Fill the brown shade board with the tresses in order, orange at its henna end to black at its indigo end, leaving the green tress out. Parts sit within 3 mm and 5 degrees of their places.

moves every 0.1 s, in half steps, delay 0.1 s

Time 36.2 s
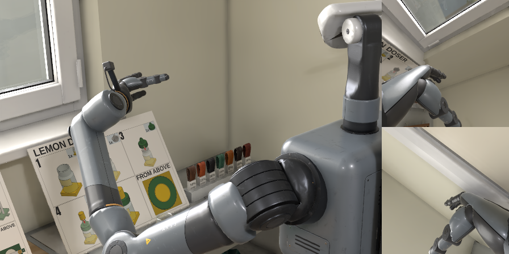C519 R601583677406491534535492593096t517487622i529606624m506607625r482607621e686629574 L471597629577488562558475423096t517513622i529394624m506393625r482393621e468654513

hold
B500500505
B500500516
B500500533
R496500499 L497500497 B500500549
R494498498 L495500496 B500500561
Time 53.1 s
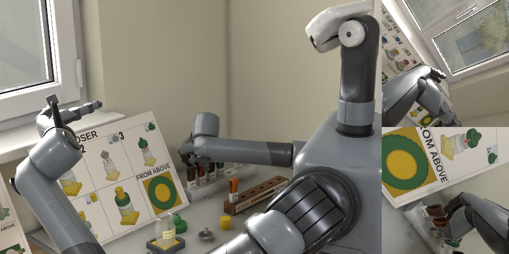C519 R500684693535585539425500566024t517526624i525566625m506568624r487540566e589655637 L435597571544488589586475455096t517513622i529394624m506393625r482393621e481654465

Rt500504500m500495500
Rt500504500i500496500m500495500
Rt500504500i500496500m500495500
Rt499500500i500501500m500495500
Rt500499500m500495500
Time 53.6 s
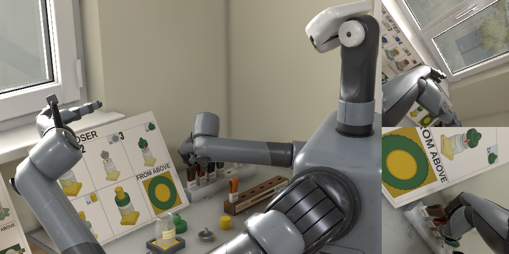C519 R500684693535585539425500566012t517531624i525560625m506560625r487540566e589655637 L435597571544488589586475455096t517513622i529394624m506393625r482393621e481654465

Rt500507498i500497499m500498499
Rt501515495i499493498m500497497r500500498
Rt502521493i499490497m500494496r500500497
R501494501t502519494m500492496
R501480501t502517494r500500497
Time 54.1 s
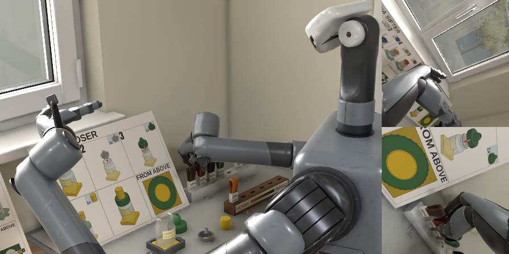C519 R500684693535585539425500566009t517533623i525559624m506559624r487540565e589655637 L435597571544488589586475455096t517513622i529394623m506393625r482393621e481654465

R505466494r500500497
R519460479
R538466465i499490497r500500497
R558480453
R573494445e576500489
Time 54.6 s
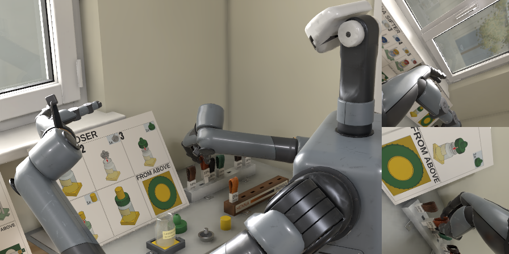C519 R504676689534585540425500566009t517534623i525559625m506559624r487540560e593654638 L434597571544488589586475455096t517513622i529394623m506393625r482393621e481654465

R580500443t502516495r500501498
R579500445
R570502448499500499500
R556508454r500501499
R541514465
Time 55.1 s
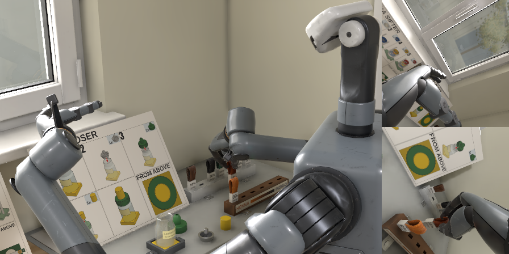C519 R525676674534585540425499566009t516533623i525559625m506558624r487541558e614654632 L435597571544488589586475455096t517513622i529394623m506393625r482393621e481654465

R525514476
R510508490
hold
hold
hold
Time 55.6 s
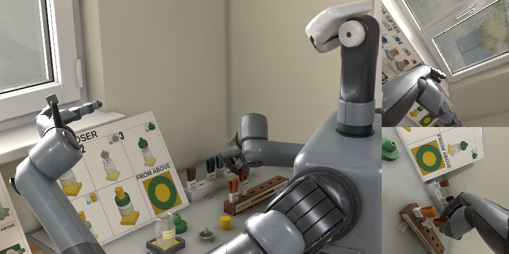C519 R530678669534585539425500566009t516533623i525559625m506558624r487542557e620655629 L435597571544488589586475455096t517513622i529394623m506393625r482393621e481654465

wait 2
R497502500
R496504502
hold
Rt503517495r500501499
R500504503
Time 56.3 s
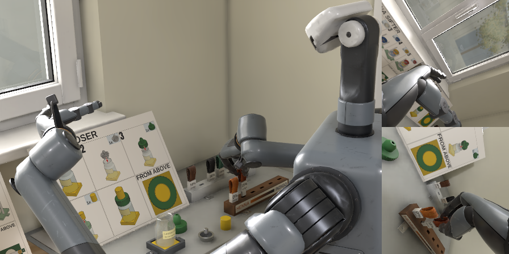C519 R530678669535585539425500566009t516533623i525559625m506558624r487542557e620655629 L435597571544488589586475455096t517513622i529394623m506393625r482393621e481654465

R500508506
R500510506
R500510506
R500510503
R500508500
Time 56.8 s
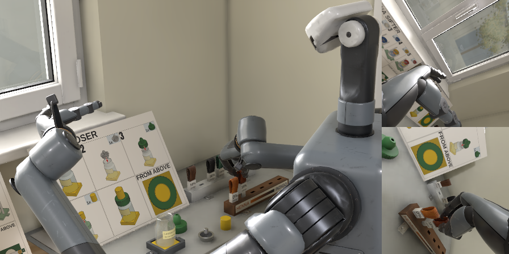C519 R530680671535585539425500566009t517534623i525559625m506559624r486543556e620655629 L435597571544488589586475455096t517513622i529394623m506393625r482393621e481654465

R501508499
R500510500
R500510500
R500508500
R500510500
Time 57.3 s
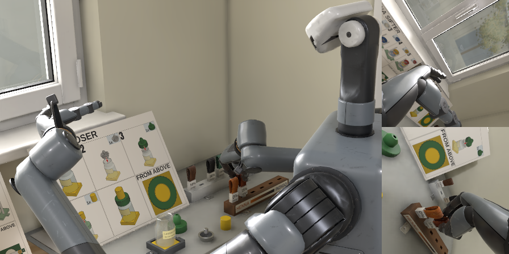C519 R530683671535585539425500566009t517534623i525559625m506559624r486543556e620656628 L435597571544488589586475455096t517513622i529394623m506393625r482393621e481654465

R500510500
hold
hold
hold
R500500500
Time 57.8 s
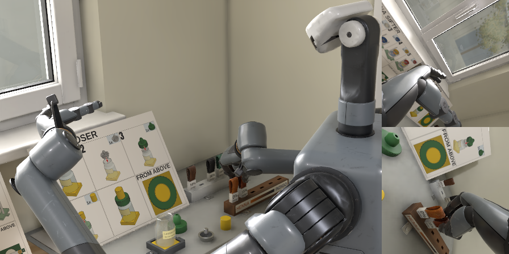C519 R530684670534585539425500566009t516533623i525559625m506558624r486543556e620656628 L435597571544488589586475455096t517513622i529394623m506393625r482393621e481654465

hold
Rt504517494i499490496m500493497
hold
Rt503516494
Rt501508498i500495499m500497499
Rt499500500i500500501m500501500
Rt500499500i500501500
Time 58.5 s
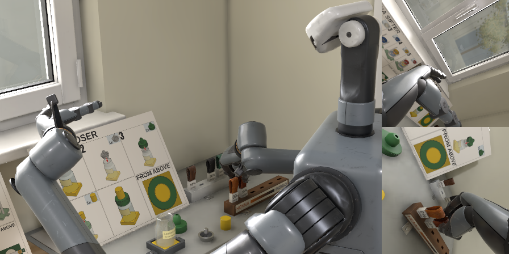C519 R530684670535585539425500566009t517533623i525559625m506558624r486543556e620656628 L435597571544488589586475455096t517513622i529394624m506393625r482393621e481654465

Rt500499500i500502500m500502500
Rt500498500i500502499m500502500
Rt500497500i500503500m500503500
Rt500491500i501509500m500509500r500498504
Ri501509500m500509500r500499505
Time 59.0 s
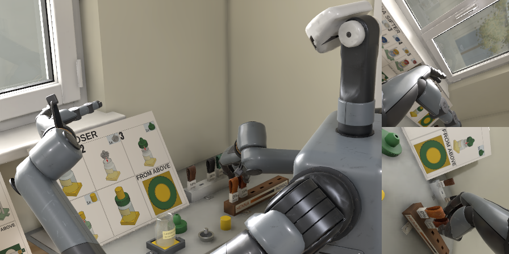C519 R530684670535585539425500566017t516529624i525562625m506562624r486543556e620656628 L435597571544488589586475455096t517513622i529394623m506393625r482393621e481654465

Rt500495500r500499505
R500500500r500499506
Rr500499505
Rr500499504
hold
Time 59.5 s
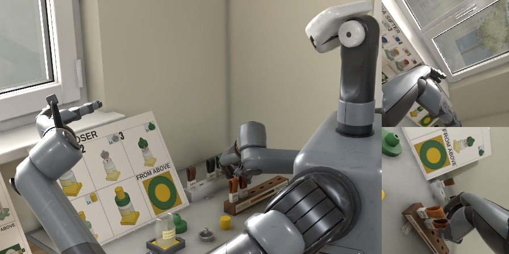C519 R530684670535585539425500566032t516522624i526571625m506570624r487540565e620656628 L435597571544488589586475455096t517513622i529394623m506393625r482393621e481654465

Rr500500501
R500486500
R501462501
R502450521
R506452552
R510466577501500499500
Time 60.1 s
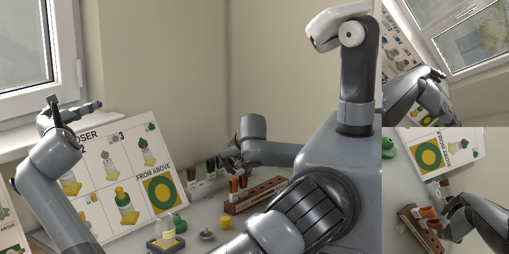C519 R530678672534585539425500566032t516522624i526571625m506570624r487540566e620655629 L435597571544488589586475455096t517513622i529394623m506393625r482393621e481654465

R512484596504500496500
R514496603506500497500
R514500606506498497500e493478516
R514500606507498496500e489474520
R514500606507498496500
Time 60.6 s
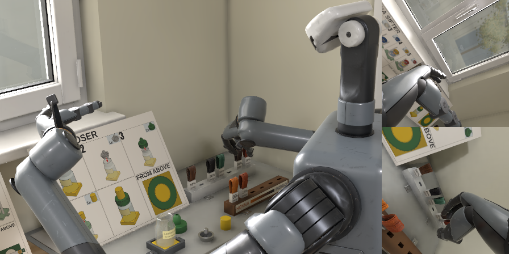C519 R533673697537583541425501566032t516522624i526571625m506570624r487540566e618650633 L435597571544488589586475455096t517513622i529394623m506393625r482393621e481654465

R514500603507498496500
R515502604507498496500
R512518590506500497500
R508542568
R506552541
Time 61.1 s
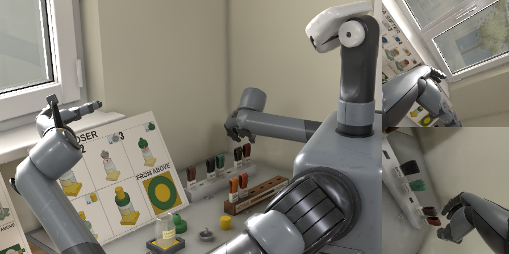C519 R537675725540580545424501565032t516522624i526571625m506570624r487540566e611645639 L435597571544488589586475455096t517513622i529394624m506393625r482393621e481654465

R503550517
R501534501
R500516497
hold
hold
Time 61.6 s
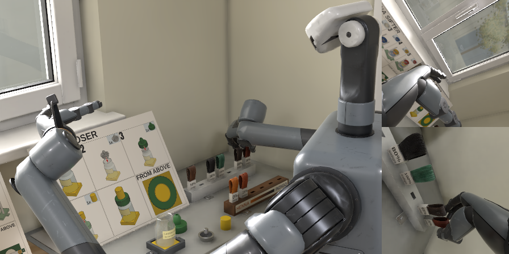C519 R538685730540579546424500565032t516522624i526571625m506570624r487540566e608648638 L435597571544488589586475455096t517513622i529394623m506393625r482393621e481654465

hold
Rt500504500i500497500m500497500
Rt500506500i500495500m500495500
hold
Rt500505500i500495500m500495500
Rt500505500i500495500m500495500
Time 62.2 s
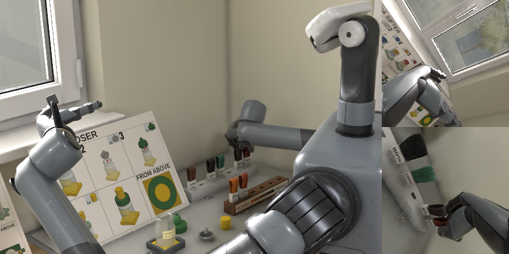C519 R538685730540579546424500565022t516528624i525566625m506566624r487540566e608649638 L435597571544488589586475455096t517513622i529394624m506393625r482393621e481654465

Ri500495500m500495500
Rt500505500i500495500m500495500
Rt500505500i500495500m500495500
Rt501500500i499494500m500495500
Rt501506498i500497499m500498499
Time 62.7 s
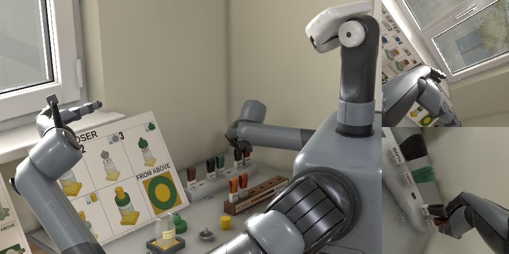C519 R538685730540579546424500565011t516532624i525560625m506559625r487540566e608649638 L435597571544488589586475455096t517513622i529394624m506393625r482393621e481654465

Rt502514495i500495497m500496497r500500498
Rt502521492i500493496m500494496r500500497
R500496500t502519493
R500478500t502517494i499491497m500492496r500500497
R505462494i499490497r500500497
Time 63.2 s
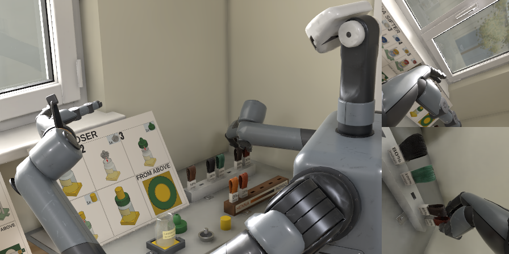C519 R538684730540579546424500565008t517535623i525560624m506559624r487540564e608649638 L435597571544488589586475455096t517513622i529394624m506393625r482393621e481654465

R523458472
R533466446r500500497
R517482417
R492494400500500500500e539508479
R472500395r500501498e519510485
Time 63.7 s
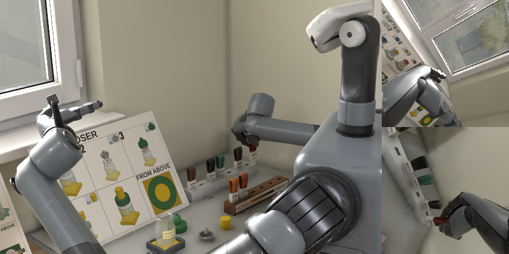C519 R542676716539579547424500565008t517535623i525560625m506559624r487541559e618647635 L435597571544488589586476455096t517513622i529394623m506393625r482393621e481654465

R462502394e504514490
R459500394e494516495
R466500395r500501499e491516495
R488502401e505514488
R508506412e519510482
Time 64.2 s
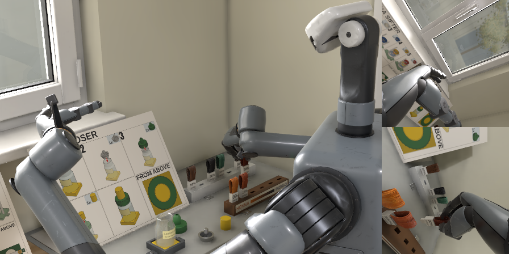C519 R533676688539579547424500565008t517535623i525560625m506559624r487542557e620650632 L434597571544488589586475455096t517513622i529394624m506393625r482393621e481654465

R522512436
R524514462
R515512484
hold
hold
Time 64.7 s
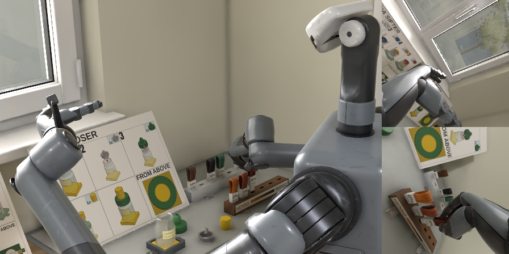C519 R538678676540579547424500565008t517535623i525560625m506559624r487542557e625652627 L435597571544488589586475455096t517513622i529394623m506393625r482393621e481654465

R500500500
hold
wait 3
R503502500
R504502501t501516495r500501499
R502504504
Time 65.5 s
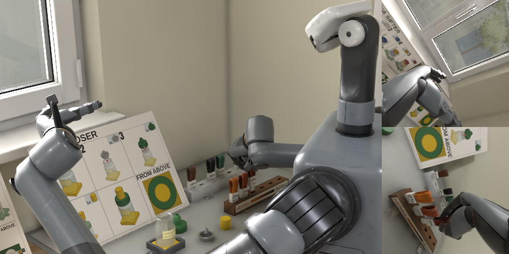C519 R538678677540579546424500565008t517535623i525560625m506559624r487542557e626652627 L435597571544488589586475455096t517513622i529394623m506393625r482393621e481654465

R502508507
R502510507
R500508506
R500508503
R500510500
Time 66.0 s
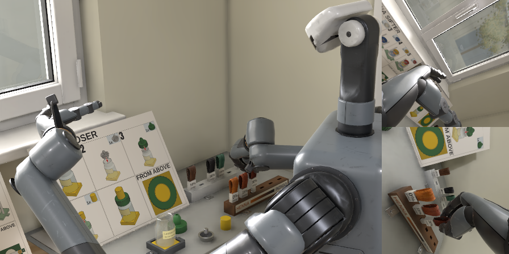C519 R538680678540579546424500565008t516534623i525559624m506559624r486543556e626652627 L435597571544488589586475455096t517513622i529394623m506393625r482393621e481654465

R501514499
R501500501
R501500501
hold
hold
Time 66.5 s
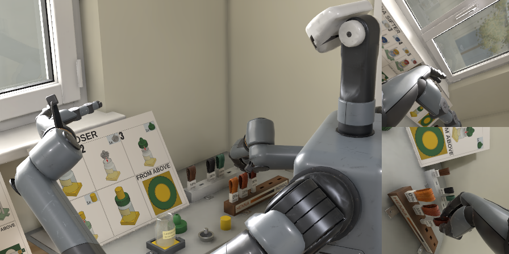C519 R538680678540579547424500565008t515534623i525559624m506559624r486543556e626653627 L435597571544488589586475455096t517513622i529394624m506393625r482393621e481654465

hold
hold
R501500501501500501500t504517495
R501498499506500508500
R503496497512500514500
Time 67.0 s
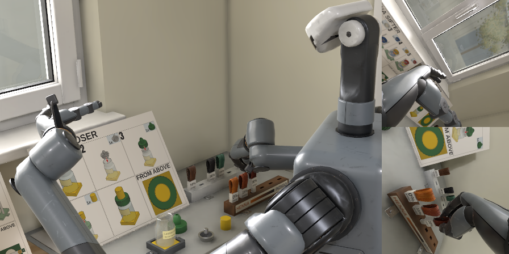C519 R538680678539579547424499565008t516534623i525559624m506559624r486543556e626653627 L435597571544488589586475455096t517513622i529394623m506393625r482393621e481654465

R505494494509500511500
R504496493
R504500496501500501500
R501502499
R500506500
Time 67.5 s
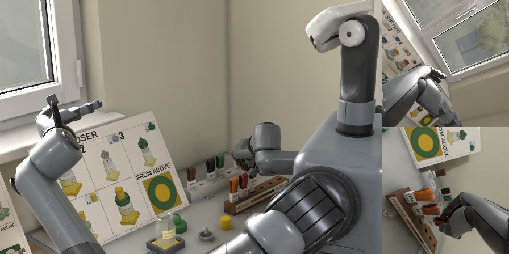C519 R539680677534579551425490565008t516534624i525559625m506559624r486543556e630654623 L435597571544488589586475455096t517513622i529394624m506393625r482393621e481654465

R500508500
R500510500
R500514500
R501516501
R501500501
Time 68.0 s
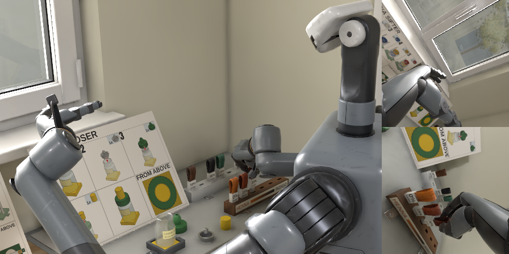C519 R539680677534578552424489565008t516534623i525559624m506559624r486543556e630654623 L435597570544488589586475455096t517513622i529394623m506393625r482393621e481654465

hold
hold
hold
R500502500
hold
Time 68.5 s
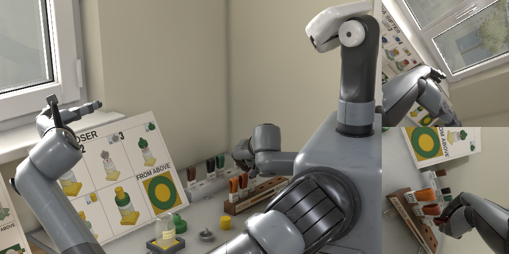C519 R539680677534579551425490565008t516534624i525559625m506559624r486543556e630654623 L435597571544488589586475455096t517513622i529394623m506393625r482393621e481654465

R501500501
R501498501
R503496500
R504496498
hold
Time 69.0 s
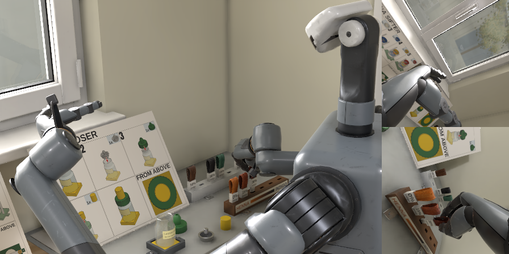C519 R539680677534579551425490565008t516534624i525559625m506559624r486543556e630654623 L435597571544488589586475455096t517513622i529394623m506393625r482393621e481654465

R501500499
R500504500
R500508500
R500508500
R500508500
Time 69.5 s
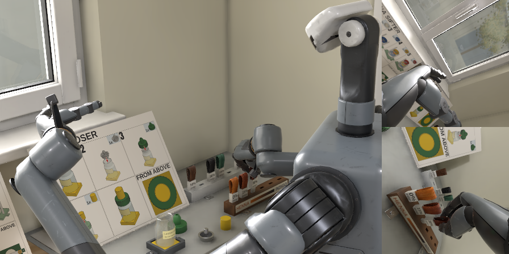C519 R540681677534579551425490565008t516534624i525559625m506559624r486543556e630654623 L435597571544488589586475455096t517513622i529394623m506393625r482393621e481654465

R500510500
R500510500
R500510500
R501510499
R500510500
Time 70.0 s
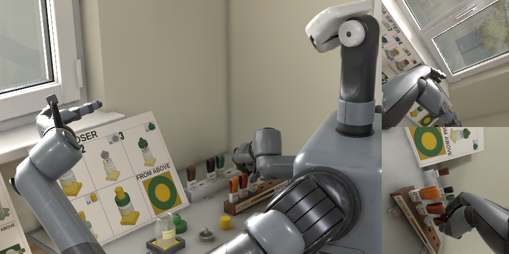C519 R540683677534579551425490565008t516534624i525559625m506559624r486543556e630655622 L435597571544488589586475455096t517513622i529394623m506393625r482393621e481654465

R500510500
R500508500
Rt503517494m500493498
hold
hold
R500500500
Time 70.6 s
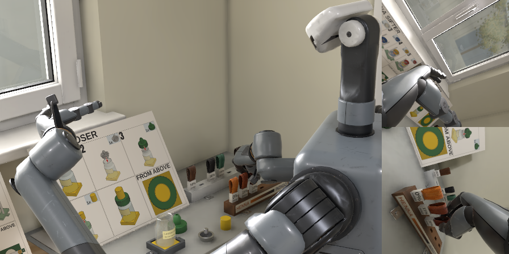C519 R540685677534579552425490565008t516534623i525559625m506559624r486543556e630655622 L435597571544488589586475455096t517513622i529394623m506393625r482393621e481654465

hold
hold
hold
R500500500
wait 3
Rt502512496i499493497m500494497
Rt500503499i500498499m500498499
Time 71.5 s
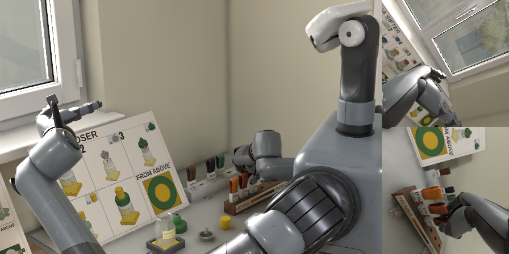C519 R540685677534579551425490565008t516534623i525559625m506559625r486543556e630655622 L435597571544488589586475455096t517513622i529394623m506393625r482393621e481654465

Rt500499500i500501500m500501500
Rt500499500i500501500m500502500
Rt500499500i500502500m500502500
Rt500498500i500502500m500503500
Rt500494500i501506500m500506500r500499502
Rt501491500i501509500m500509500r500499505
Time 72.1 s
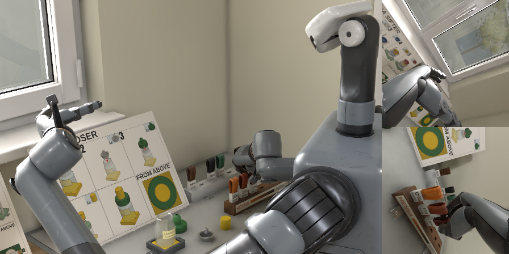C519 R540685677534579551425490565015t516531624i525562625m506563625r486543556e630655622 L435597571544488589586475455096t517513622i529394623m506393625r482393621e481654465

Rr500499505
Rm500504500r500499505
Ri500501500r500499505
Rr500499504
Rr500499503
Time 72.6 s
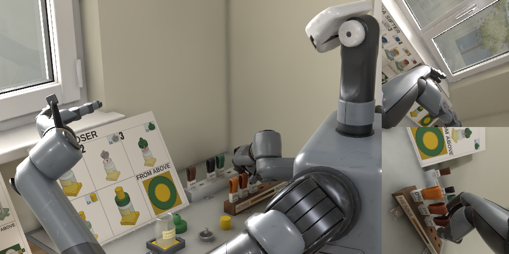C519 R540685677534579551425490565031t517523624i526571625m506571625r487541564e630655622 L435597571544488589586475455096t517513622i529394623m506393625r482393621e481654465

Rr500499502
R503496500
R503476500
R494454500
R468446505
R447452510
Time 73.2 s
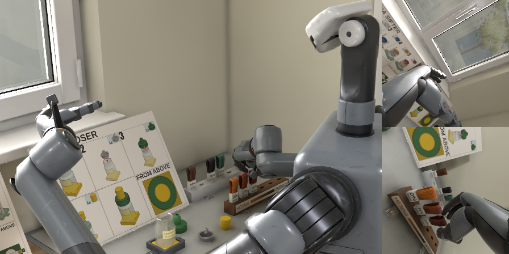C519 R539680677534579551425490565031t517523624i526571625m506571625r487540567e630654623 L435597571544488589586475455096t517513622i529394623m506393625r482393621e481654465

R441470513492500503500
R447488513483500509500
R451496512481502512500e453508519
R451496512481502512500
R450498513482500511500
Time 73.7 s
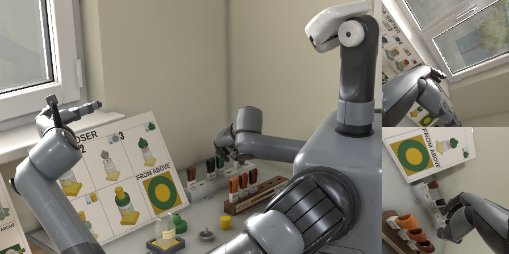C519 R525673680530585543425493566031t517523624i526571625m506571625r487540567e615656631 L435597571544488589586475455096t517513622i529394624m506393625r482393621e481654465

R450500513483500512500
R451498512482502513500
R451498512481502512500
R451498512481502512500
R450500513482500513500
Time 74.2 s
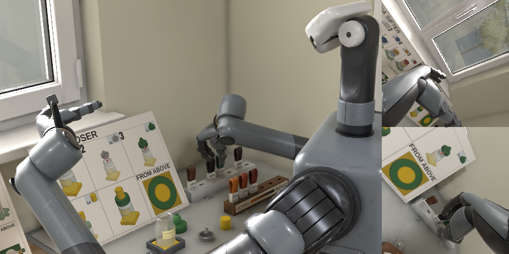C519 R512673682522593529427496568031t517523624i526571625m506571625r487540567e602658634 L435597571544488589586475455096t517513622i529394623m506393625r482393621e481654465

R450500513483500512500
R451506512485502510500
R452528510490502507500
R456548509497500503500
R475552507
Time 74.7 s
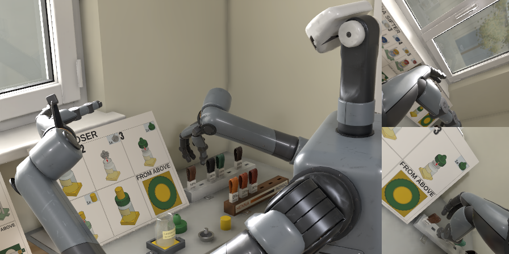C519 R497676685513598512428501569031t517523624i526571625m506571625r487540567e589658635 L435597571544488589586475455096t517513622i529394623m506393625r482393621e481654465

R493542502
R501522499
hold
R501500501
hold
